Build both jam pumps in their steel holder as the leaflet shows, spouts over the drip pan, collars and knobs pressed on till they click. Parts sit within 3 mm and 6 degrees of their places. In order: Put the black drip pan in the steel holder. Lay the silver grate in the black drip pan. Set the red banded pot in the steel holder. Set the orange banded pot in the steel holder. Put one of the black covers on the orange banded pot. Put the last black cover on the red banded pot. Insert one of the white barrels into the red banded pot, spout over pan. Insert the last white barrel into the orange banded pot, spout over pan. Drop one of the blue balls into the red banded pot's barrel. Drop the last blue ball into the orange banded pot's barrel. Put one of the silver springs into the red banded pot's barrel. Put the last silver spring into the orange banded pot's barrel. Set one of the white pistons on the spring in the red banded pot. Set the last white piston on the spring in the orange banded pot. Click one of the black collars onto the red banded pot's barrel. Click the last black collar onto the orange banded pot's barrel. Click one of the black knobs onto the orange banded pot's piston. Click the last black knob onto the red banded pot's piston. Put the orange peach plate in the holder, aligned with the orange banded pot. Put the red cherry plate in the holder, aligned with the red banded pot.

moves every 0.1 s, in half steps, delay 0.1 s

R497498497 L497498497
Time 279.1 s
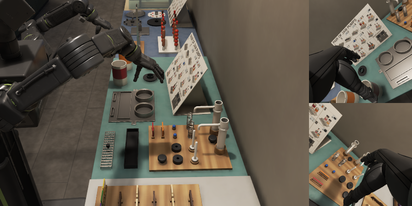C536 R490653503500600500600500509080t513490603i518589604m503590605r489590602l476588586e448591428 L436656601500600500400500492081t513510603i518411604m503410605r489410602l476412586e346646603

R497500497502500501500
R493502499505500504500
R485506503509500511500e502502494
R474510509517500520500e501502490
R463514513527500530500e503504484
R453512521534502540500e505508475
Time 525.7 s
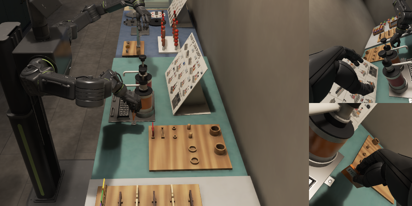C536 R466712534502600498600498502000t514533605i520547605m506544605r491536547l482535543e436640464 L473654637501592461449534579054t513494605i520427605m506427605r492466555l482467550e397652686

B442526503
B444525503
Rt498518492 B448523502
B455520502
B465515502
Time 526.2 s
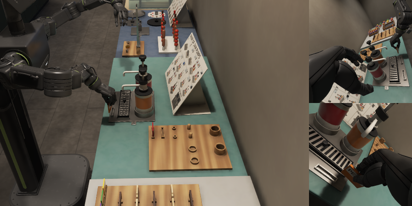C536 R438712547502600498600498503000t513533605i520547605m506544605r491536547l482535543e408640477 L444654650501592461448534578054t513494605i520427605m506427605r492466555l482467550e368653699

B476510501
B489505500
hold
hold
hold
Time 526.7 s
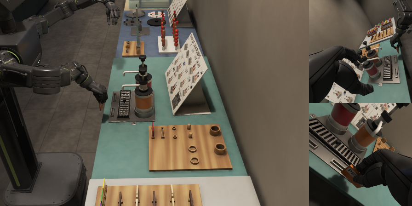C536 R432713550501600498600499503000t513533605i520546605m506544605r491536547l482535543e402640479 L439655652501592461448534578054t513494605i520427605m506427605r492466555l482467550e362653701

hold
R492496501
hold
Rt497518493
hold
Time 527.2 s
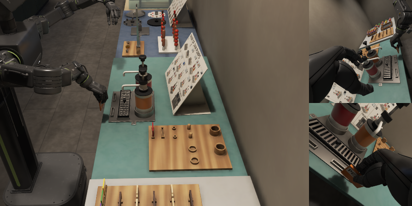C536 R432712550502600498600499503000t513533605i520546605m506544605r491536547l482535543e402640479 L438654653501592461448534578054t513494605i520427605m506427605r492466555l482467550e361653701

hold
hold
R511506509
R526516519498500499500
R544528535498500496500
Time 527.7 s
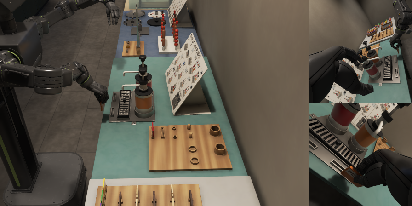C536 R433713551501600498600499503000t512533605i519545605m506545605r491536547l482535543e402640480 L438654653501592461448534578054t513494605i520427605m506427605r492466555l482467550e361653701

R552536541498500496500
R543540536498500496500t500518492i499494497m498490494
R527538523
R512526510e511514518
Re505506510
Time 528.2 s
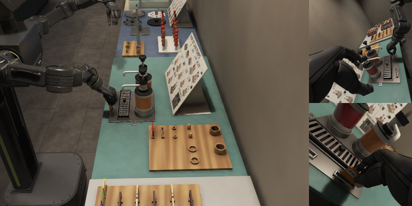C536 R442721558503600496600497503000t511533605i520546605m502544604r491536547l482535543e409645489 L438654653501592461448534578054t513494605i520427605m506427605r492466555l482467550e361653701

Rt500518493m502491496
R498500499
hold
hold
hold
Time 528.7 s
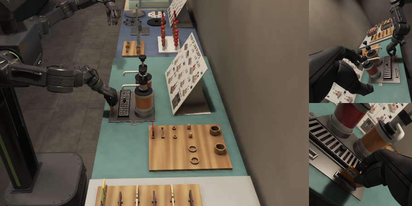C536 R442722558504600496600496503000t511533605i520546605m503545605r491536547l482535543e409646490 L438654653501592461448534578054t513494605i520427605m506427605r492466555l482467550e361653701

R498502499500498500500
R498506499500494503500
R498510499499492504500
R498510499500492506500m501490494
R498514499
R498516499
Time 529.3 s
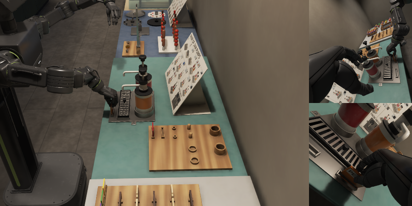C536 R442724558501600496600499507000t511533605i520546605m503544605r491536547l482535543e409646490 L438654653501592461448534578054t513494605i520427605m506427605r492466555l482467550e361653701

R498518499
R498518499
hold
hold
R498502499
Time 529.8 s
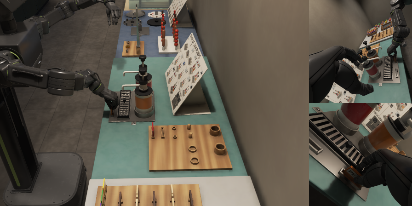C536 R442727558501600496600500508000t511532605i520546605m502544605r491536547l482535543e410649490 L438654653501592461448534578054t513494605i520427605m506427605r492466555l482467550e361653701

hold
hold
Rt499514495i499495498m502491495
Rt500505499i500498500m501497499
Rt500499500i500501500m499500500
Rt500499500i500502500m499501500
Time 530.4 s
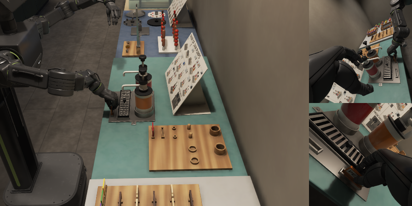C536 R442728558501600496600499508001t511532605i520546605m503544605r491536547l482535543e410649490 L438654653501592461448534578054t513494605i520427605m506427605r492466555l482467550e361653701

Rt500499500i500502500m499502500
Rt500498500i500503500m499503500
Rt500494499i500506500m499506500r500499501l500499501
Rt501491499i500509500m501510500r500500503l500500502
Rr500499504l500499503
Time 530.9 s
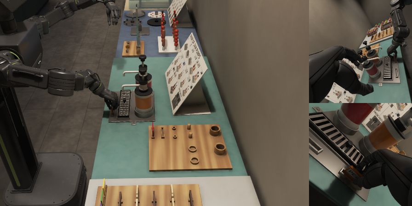C536 R442728558501600496600499508011t511527605i520552605m501550605r491535548l481535544e410649490 L438654653501592461448534578054t513494605i520427605m506427605r492466555l482467550e361653701

Rm503505500r500499502l501497503
Rm502502500r501498503l501498504
Rm502501500r500499503
Rr500499503l500501502
Rl500500501
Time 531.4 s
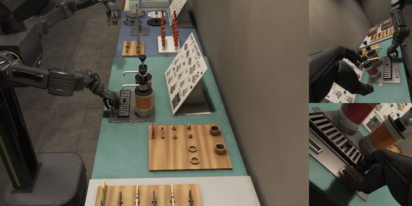C536 R442728558501600496600499508024t512521604i520557605m505557605r492534554l482533549e410649490 L438654653501592461448534578054t513494605i520427605m506427605r492466555l482467550e361653701

R500496497r500500502l500500501
R498476496e497480495
R502456488e490466484
R514446459e475462458
R528450424e459466437
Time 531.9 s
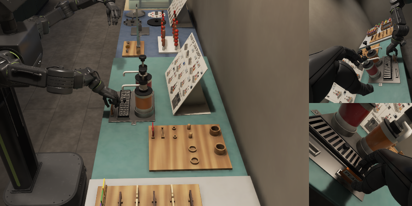C536 R443722556501600496600499508024t512521604i520557605m505557605r492533555l482533550e408645488 L438654653501592461448534578054t513494605i520427605m506427605r492466555l482467550e361653701

R546462397503502500500e447474421
R559472390
R577478397503504500500
R592484410
R606490425502504501500e498496499
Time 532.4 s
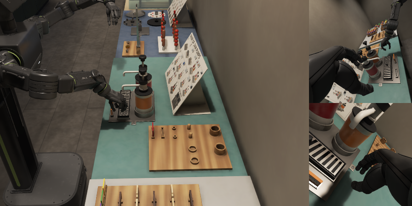C536 R457716535500600498600500506024t512521604i520557605m505557605r492533555l482533550e398642474 L438654653501592461448534578054t513494605i520427605m506427605r492466555l482467550e361653701

R613494436
R617494439501504498500
R617496442
R617496442501504498500
R609500449
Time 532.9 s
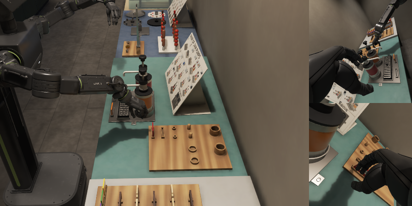C536 R480715523499600499600501504024t512521604i520557605m505557605r492533555l482533550e401642477 L438654653501592461448534578054t513494605i520427605m506427605r492466555l482467550e361653701

R583512461503502497500e533530544
R553524474
R524522487
R508514496
hold
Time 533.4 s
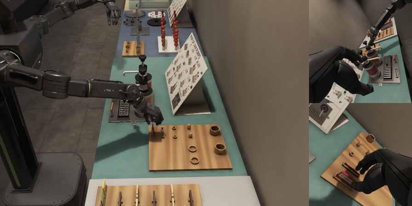C536 R494718516500600501600500503024t512521604i520557605m505557605r492533555l482533550e407648485 L438654653501592461448534578054t513494605i520427605m506427605r492466555l482467550e361652701

hold
R497500500
hold
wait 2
R496498502
hold
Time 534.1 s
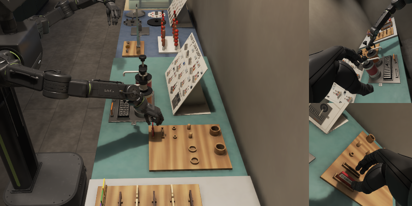C536 R494719516500600500600500503024t512521604i520557605m505557605r492533555l482533550e407648485 L438654653501592461448534578054t513494605i520427605m506427605r492466555l482467550e361652701

hold
hold
R496514499500502500500t501502500i500498500m500498500
R494528498499502502500t501504500i500496500m500495500
R494538498t500504500
R496538499t500504500i500496500m500495500
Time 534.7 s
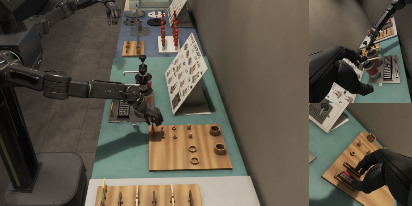C536 R494722517500600500600500503018t513523604i520555605m505554605r492533555l482533550e407650486 L438654653501592461448534578054t513494605i520427605m506427605r492466555l482467550e361652701

R497526497t500503500i500496500m500495500
Rt500503500i500496500m500495500
Rt500503500i500496500m500495500
Rt500504500i500496500m500495500
Rt500504500i500496500m500495500
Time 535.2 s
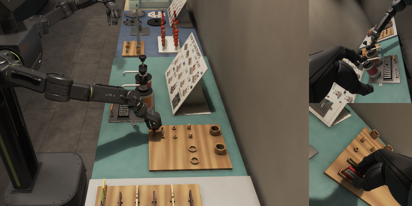C536 R494726516499600500600501502007t513528604i520549605m505547605r492533555l482533550e408652486 L438654653501592461448534578054t513494605i520427605m506427605r492466555l482467550e361652701

Rt500504500i500495500m500496500
Rt500499500i500495500m500500499
Rt500504499i500499499m500497498
Rt501511496i499497498m500494497r500501498l501500499
R497496500t502518493i498495497m499492496r500500497l501500498
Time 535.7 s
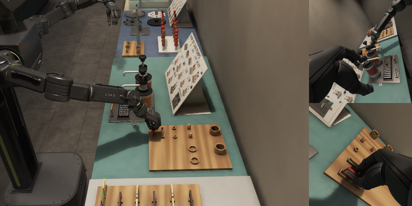C536 R494726516500600500600500502003t513529605i520544605m505544605r492533555l482533550e408652486 L438654653501592461448534578054t513494605i520427605m506427605r492466555l482467550e361652701

R497480500t502518493i498494497m499492496
R497464500i498493497m499491495r500500498l501500498
R496452499r500500498l501500498
R497452497r500500498e498474499
R496466499m500492496r500500498l500500498
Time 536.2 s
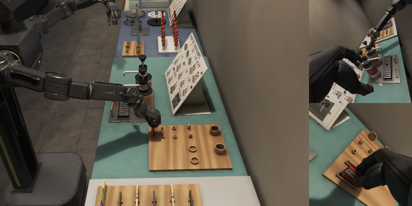C536 R494720516500600500600500502000t513531604i519545605m505544605r492534552l483533547e407648485 L438654653501592461448534578054t513494605i520427605m506427605r492466555l482467550e361652701

R498482499
Rt501516494r500500498l500500498
hold
hold
R484488507
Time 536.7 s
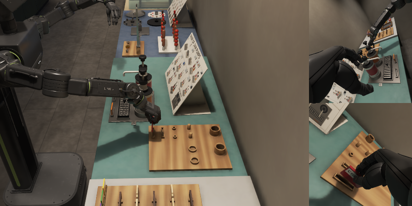C536 R494717516500600500600500502000t513532604i519545605m506544605r492533549l482533544e407647485 L438654653501592461448534578054t513494605i520427605m506427605r492466555l482467550e361653701

R467478517r500501499l500501499
R437474533
R412478548
R394484560500498500500
R387486564r499501499l500501499e477472475
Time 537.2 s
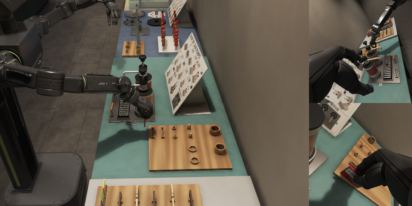C536 R481713524500600499600500503000t513532604i519545605m506544605r492534548l482534543e402641479 L438654653501592461448534578054t513494605i520427605m506427605r492466555l482467550e361653701

R386486566500496500500
R385486568
R383486566
R383488566502498501500e496486499
R383488566e504484511
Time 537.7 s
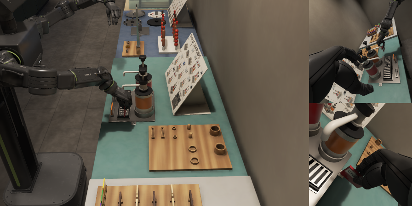C536 R457710539501600499600499504000t513532604i519545605m506544605r491535547l482535543e399638476 L438654653501592461448534578054t513494605i520427605m506427605r492466555l482467550e361652701

R386488569500498500500
R396492579500496500500
R413500594
R446512607e557504596
R477524617499498502500e563514614
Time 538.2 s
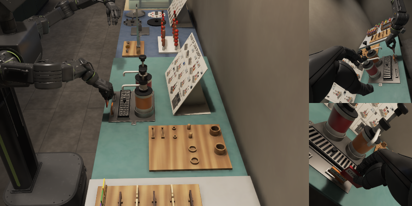C536 R437710557502600499600498506000t513532604i519545605m506544605r491535547l482535543e405636486 L438654653501592461448534578054t513494605i520427605m506427605r492466555l482467550e361653701

R504530622500498500500e557508630
R517534622e545502638
R524534620501496498500e535512632
R525532613e525524616
R518534586
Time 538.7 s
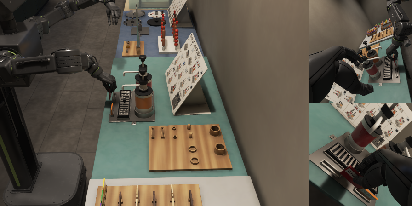C536 R440716581502600498600498507000t513532604i519545605m506544605r491535547l482535543e414637509 L438654653501592461448534578054t513494605i520427605m506427605r492466555l482467550e361653701

R512536557e512544554
R505526528e507538529
hold
hold
Ri499494497m499491495r500501500
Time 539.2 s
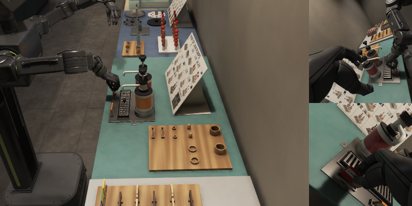C536 R442722591502600499600498508000t513532604i519545605m506544605r491535547l482535543e416644521 L438654653501592461448534578054t513494605i520427605m506427605r492466555l482467550e361652701

R498500496
hold
R498508496500498497500
R500514494498498496500
R498518496
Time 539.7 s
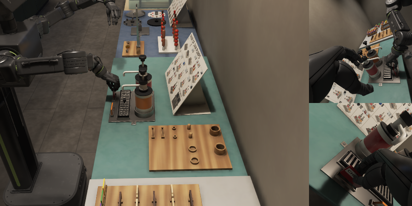C536 R442723590503600499600497509000t514532604i520545604m507544605r491536547l482535543e417645521 L438654653501592461448534578054t513494605i520427605m506427605r492466555l482467550e361652701

R500518497i499494498m497490495
R498520499
R498520499
hold
hold
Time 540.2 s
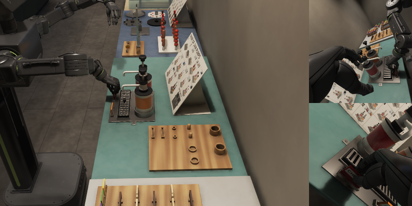C536 R442727590504600498600496509000t514532604i520545605m507543605r491536547l482535543e417648522 L438654653501592461448534578054t513494605i520427605m506427605r492466555l482467550e361652701

hold
hold
Rt500508497i499497499m498495497
R498500499t500499500i500499500m500499500
Ri500501500m500501500
Rt500499500i500502500m501502500
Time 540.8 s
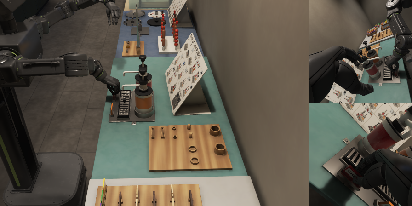C536 R442727590504600498600496509002t514530604i520545605m507544605r491536547l482535543e417648522 L438654653501592461448534578054t513494605i520427605m506427605r492466555l482467550e361652701

Rt500499500i500503500m500503500
Rt500498500i500503500m500503500
Rt500492500i500508500m500511500r500500501l500499503
Rt499487500i500513500m500515499r500498505
Rt499483500i500517500m499518500r500499504l501499505
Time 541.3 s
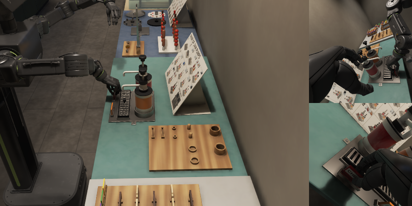C536 R442728590504600498600496509015t514525604i520552605m508552605r491536548l482534544e417648522 L438654653501592461448534578054t513494605i520427605m506427605r492466555l482467550e361652701

Rt499485500i500516500m498515500l500499503
Rt500491500r500500502
Rl500500501
Rr500500502l501500501
Rr500500502l501500501
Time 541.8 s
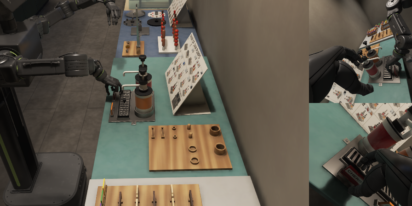C536 R442728590504600498600496509049t513508604i520570605m506570605r491534553l482533548e417648522 L438654653501592461448534578054t513494605i520427605m506427605r492466555l482467550e361652701

Rl500500501
Rl500500501
R497488497r500500501l500500501
R497468497
R490440497e495458493
R474418496
R459402496e485420496
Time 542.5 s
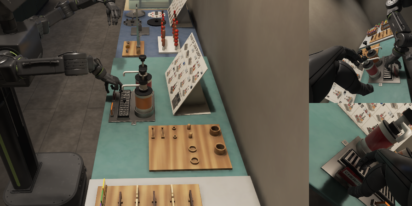C536 R441721590504600498600496509050t513508604i520571605m506570605r491534555l482533550e416643520 L438654653501592461448534578054t513494605i520427605m506427605r492466555l482467550e361653701

R449398496e477402502
R450406497e471394509
R457424498e471412509
R470448498e479444506
R483472499
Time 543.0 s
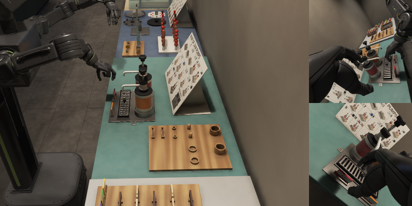C536 R432702590505600499599496509050t513508604i520571605m506570605r491534555l482533550e411624521 L438654653501592461448534578054t513494605i520427605m506427605r492466555l482467550e361653701

hold
hold
hold
hold
hold
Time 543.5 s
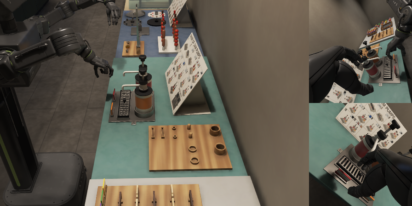C536 R431700590504600498600496509050t513508604i520571605m506570605r491534555l482533550e411623521 L438654653501592461448534578054t513494605i520427605m506427605r492466555l482467550e361653701

hold
hold
hold
hold
hold
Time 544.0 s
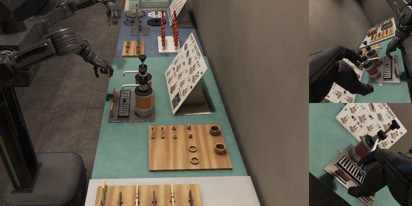C536 R431700590504600498600496509050t513508604i520571605m506570605r491534555l482533550e411623521 L438654653501592461448534578054t513494605i520427605m506427605r492466555l482467550e361653701

done
